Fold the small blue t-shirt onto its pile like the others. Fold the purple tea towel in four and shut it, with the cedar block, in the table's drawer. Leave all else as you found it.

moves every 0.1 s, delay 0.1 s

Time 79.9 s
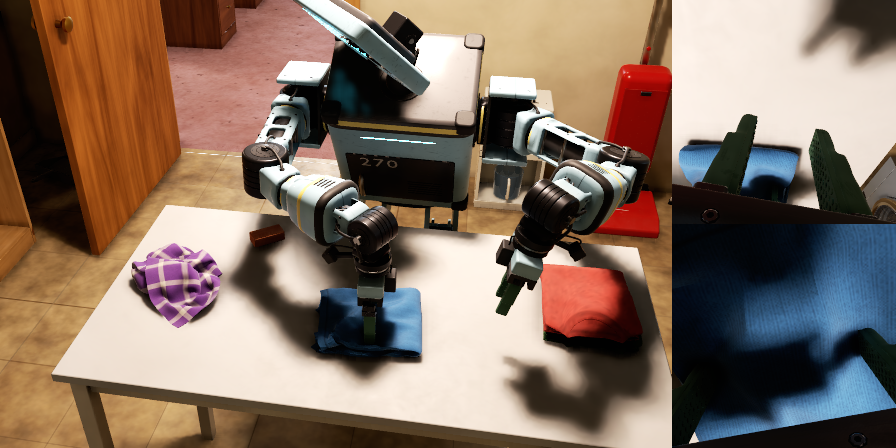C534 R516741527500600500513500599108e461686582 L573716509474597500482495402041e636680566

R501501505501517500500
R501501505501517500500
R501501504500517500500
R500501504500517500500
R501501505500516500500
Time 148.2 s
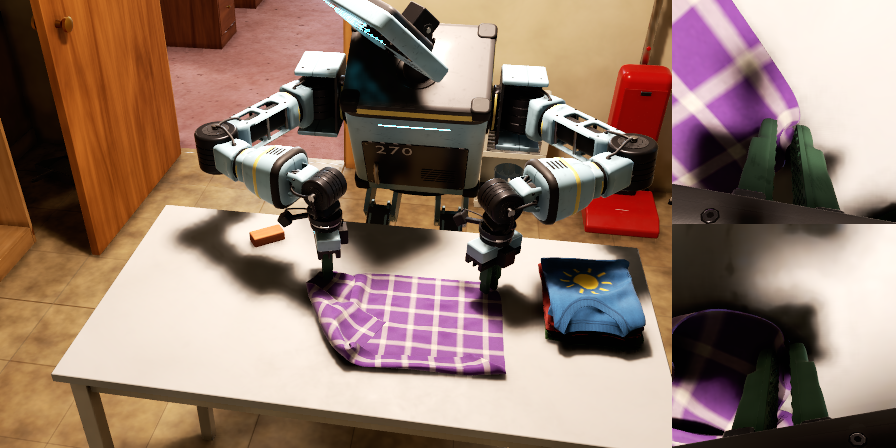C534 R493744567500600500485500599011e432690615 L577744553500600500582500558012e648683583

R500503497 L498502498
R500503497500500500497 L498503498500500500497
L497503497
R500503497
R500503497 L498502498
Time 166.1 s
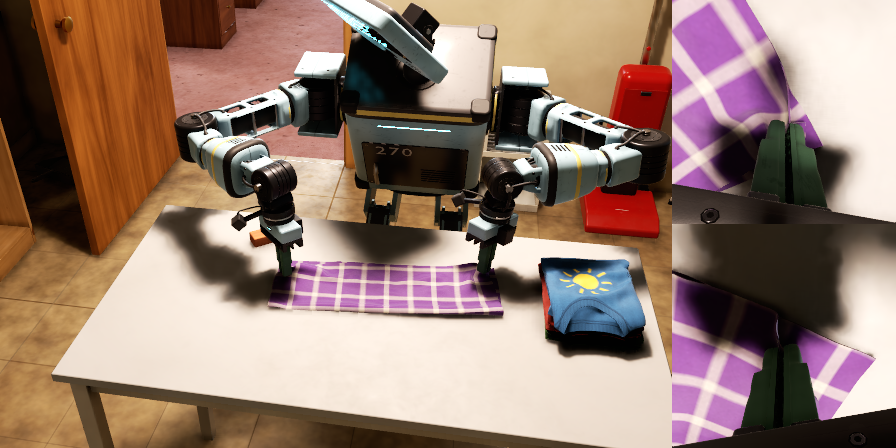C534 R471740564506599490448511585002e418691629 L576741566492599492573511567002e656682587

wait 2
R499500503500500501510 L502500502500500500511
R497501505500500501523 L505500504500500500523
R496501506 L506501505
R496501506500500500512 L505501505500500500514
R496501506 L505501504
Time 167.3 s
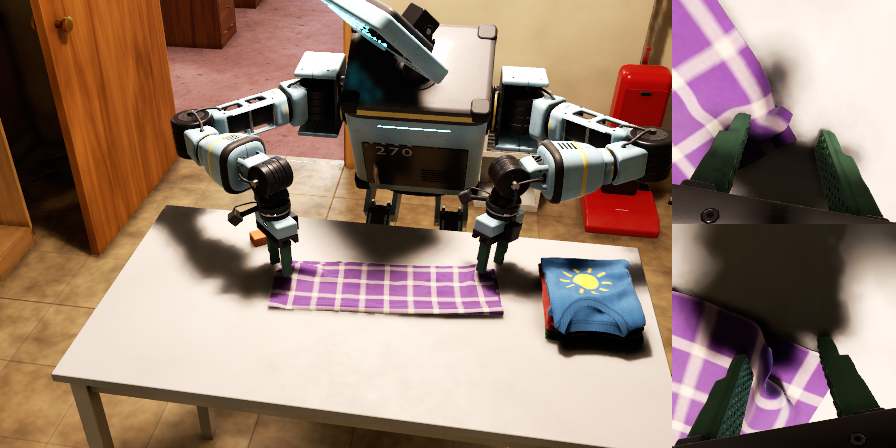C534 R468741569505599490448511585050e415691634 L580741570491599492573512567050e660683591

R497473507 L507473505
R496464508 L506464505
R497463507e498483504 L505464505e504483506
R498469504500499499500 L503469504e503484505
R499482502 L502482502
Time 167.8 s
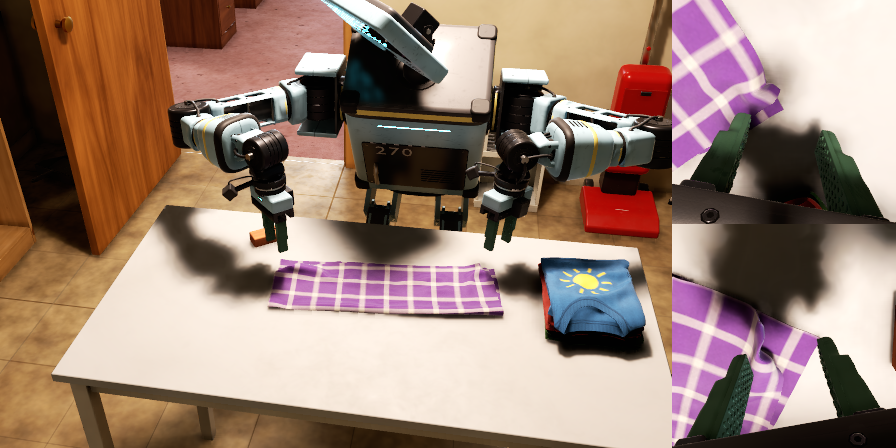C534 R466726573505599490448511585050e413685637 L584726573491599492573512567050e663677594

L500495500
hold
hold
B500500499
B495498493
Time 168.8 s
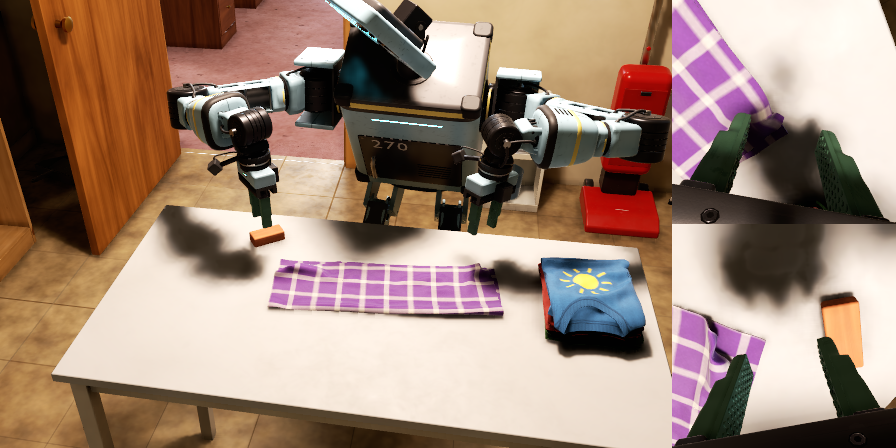C534 R455722591505599490455511589050e409683659 L573722580491599493579511560050e654674594

B450491431
B447491427
B446490426
B447490427
B449491430
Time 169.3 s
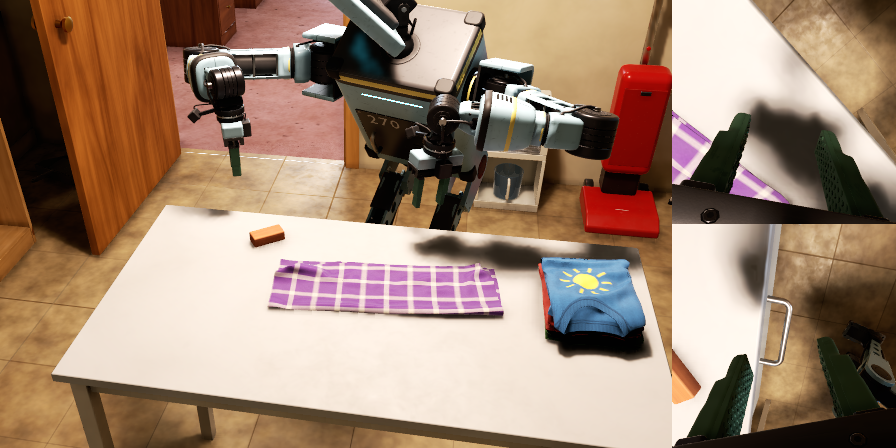C534 R435721647502599489480512597050e408683725 L546722606489599496592511538050e628674599

B454492437
B461493447
B468494457
B477495467
R499500499 B487497480
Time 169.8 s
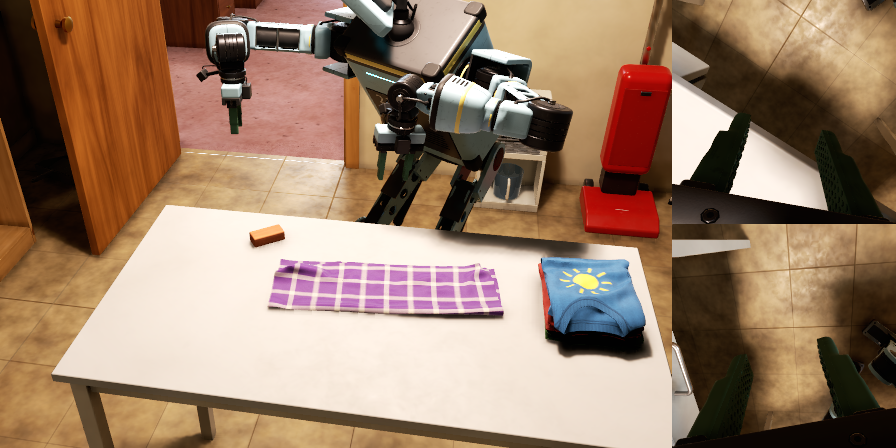C534 R431721698499599488502512599050e422683780 L530722633489599498598512516050e608674608

hold
hold
hold
hold
hold
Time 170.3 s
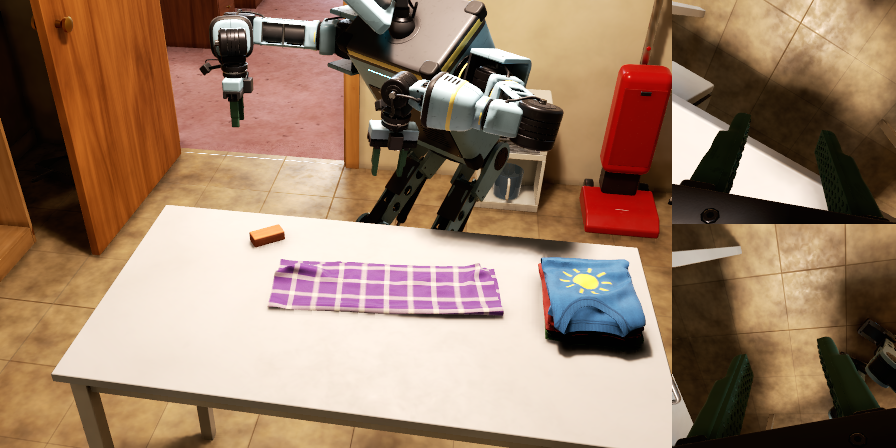C534 R431722705499599489505511599050e425683787 L527722637489599499599512513050e605674609

hold
hold
R504504497495500501500
R508509493490501502500
R511513490487501503500
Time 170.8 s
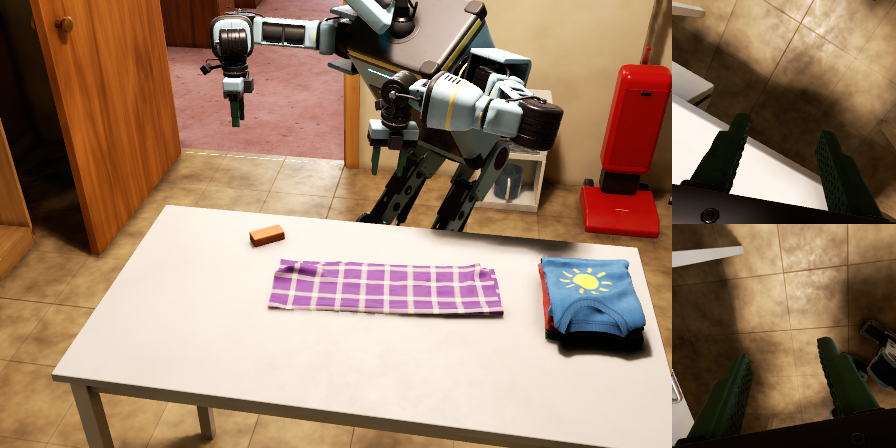C534 R431722705498599486505514599050e425684789 L527722637488599499599512513050e605674609

R513515486484501503500
R513516485482501503500
R513516484481502503500
R512517483481502503500
R511517482482501503500
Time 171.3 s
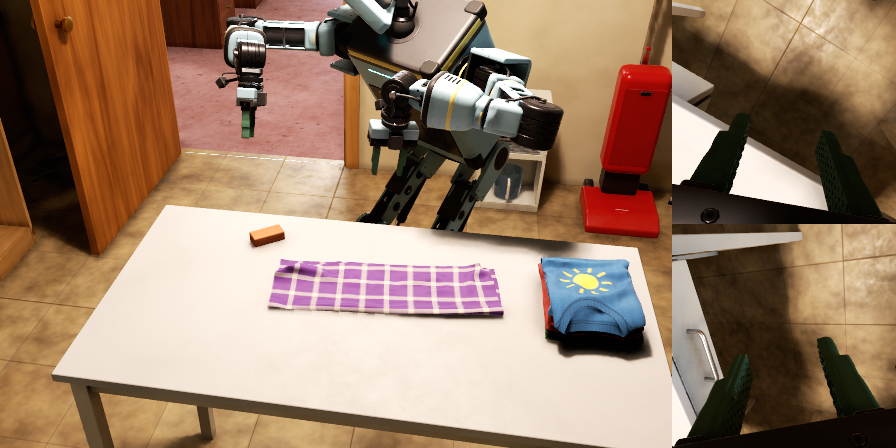C534 R438730698493590457506544590050e426691797 L527722637488599499599512513050e605674609

R511517481482501503500
R511518480481501503500
R511518480481501502500
R510518479482501502500
R510518477482501502500
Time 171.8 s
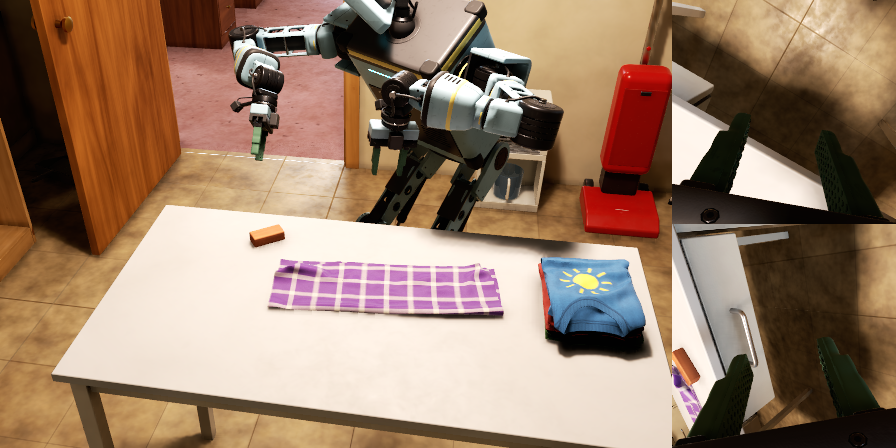C534 R445740687488569429505572569050e427701800 L527722637488599499599512513050e605674609

R510519476481502502500
R510520476481502502500
R509520475481501502500
R509520474482501502500
R508520474482502502500
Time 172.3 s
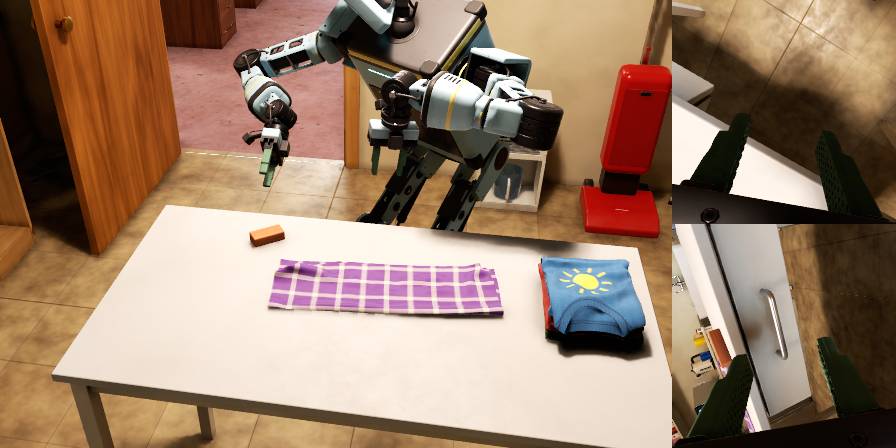C534 R451749674485540410504592540050e432721796 L527722637488599499599512513050e605674609

R507517479485502501500
R504513486490501501500
R501506492494501501500
R500502497
hold
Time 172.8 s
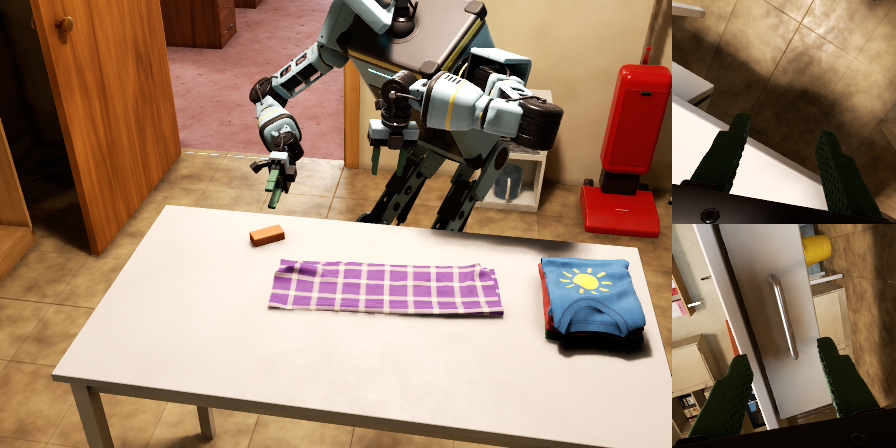C534 R455757665483518403503598517050e443741792 L527722637488599499599512513050e605674609

hold
R498503493500500500497e499500493
R497506486499500500494e501504487
R496507479498500501500
R495507475497500501497
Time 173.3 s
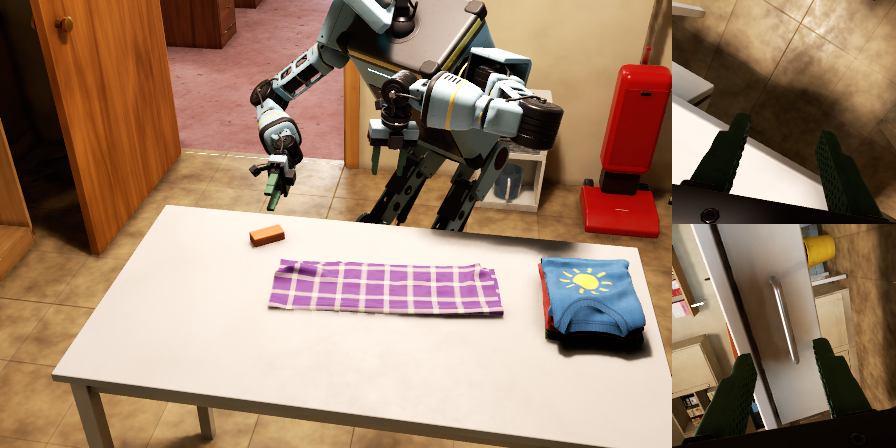C534 R454758661483517403503599516044e444742790 L527722637488599499599512513050e605674609

R494506474497500500500
R495507474497500500500
R495505473
R495505473498500500496
R494503473
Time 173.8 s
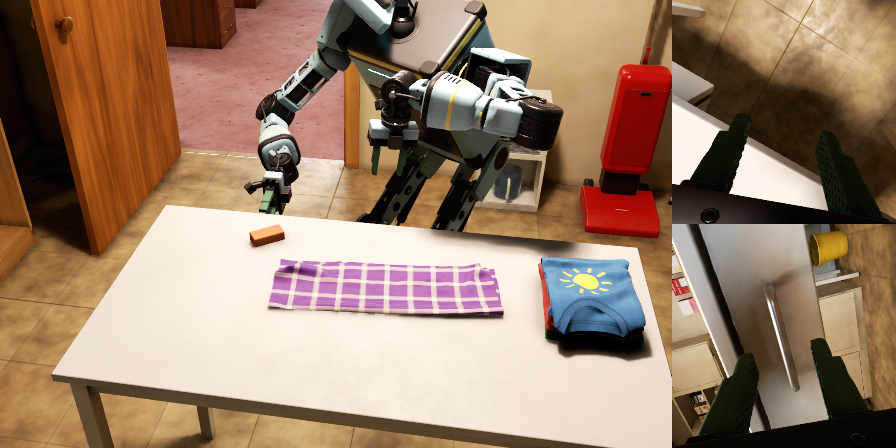C534 R452762647483512402502599511041e449748777 L527722637489599499599512513050e605674609

R495504474499500500500
R496501478
R497501485
R498500493
hold
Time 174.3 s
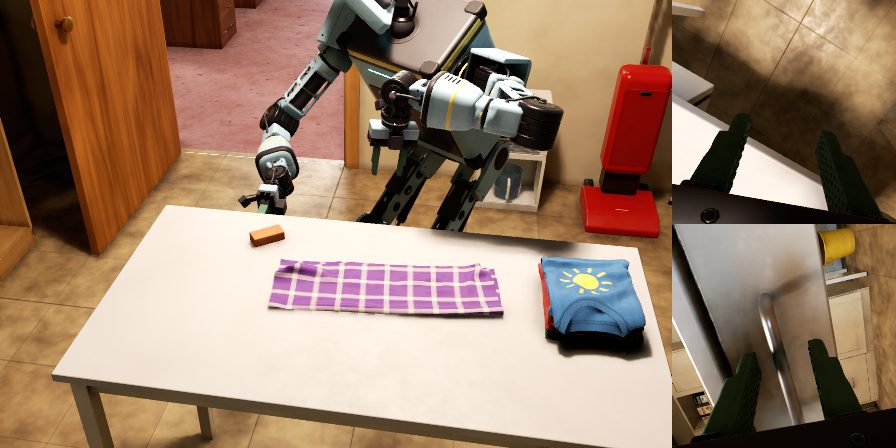C534 R449763634483509402502600509037e453750765 L527722637489599499599512513050e605674609

hold
R500500500500500500463
hold
hold
hold
hold
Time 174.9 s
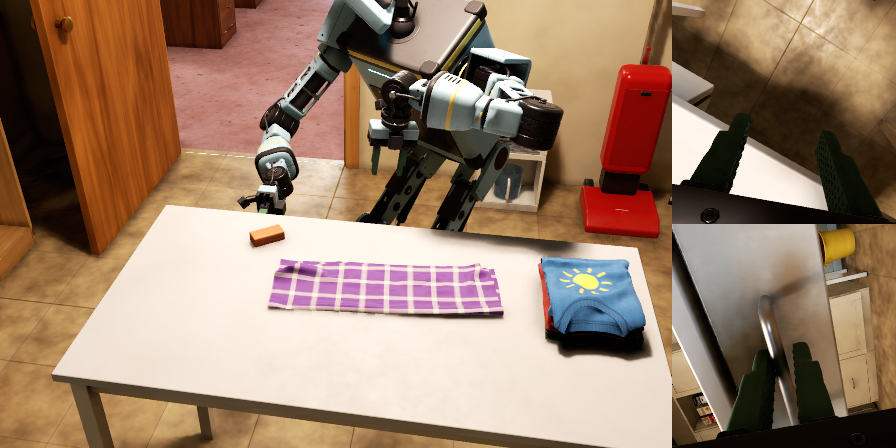C534 R449762634483509402502600509010e453750765 L527722637488599499599512513050e605674609

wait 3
R501502502
R501502504
R502502506
R502502507
R502502507
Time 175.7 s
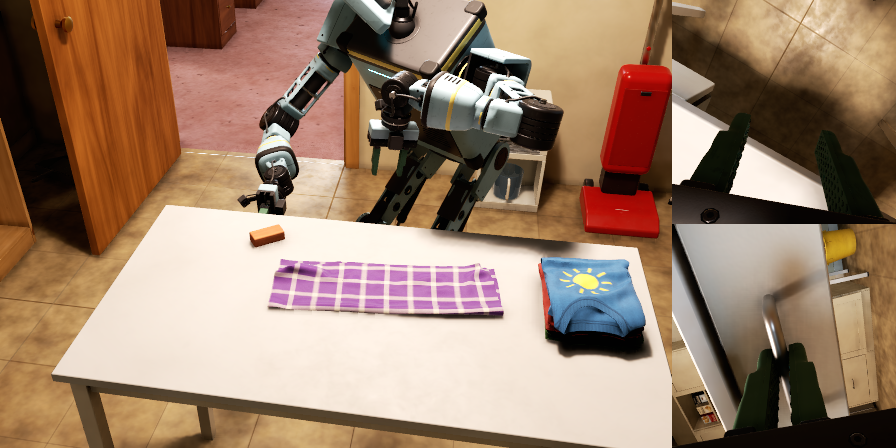C534 R449762635483509402501600509010e452750766 L527722637488599499599512513050e605674609

R502502507
R502502508
R502502508
R502502507
R502502507
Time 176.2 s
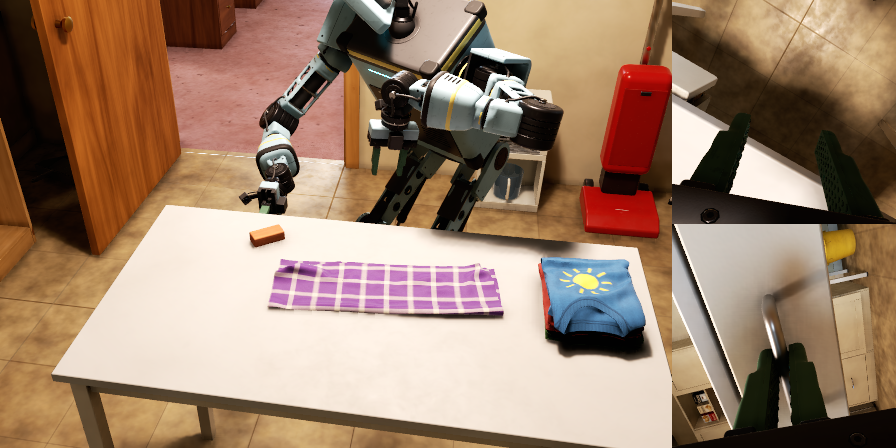C534 R450762638483509402501600509010e452751769 L527722637488599499599512513050e605674609

R502502507
R502502507
R502502508
R502502508
R502502507
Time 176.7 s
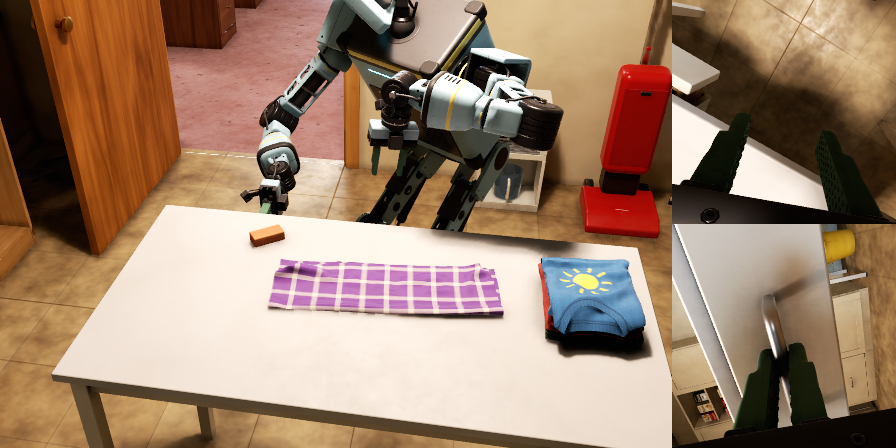C534 R450762641483509402501600509010e452751772 L527722637488599499599512513050e605674609

R502502507500500499500
R502502507
R503502507
R503502507
R503502508
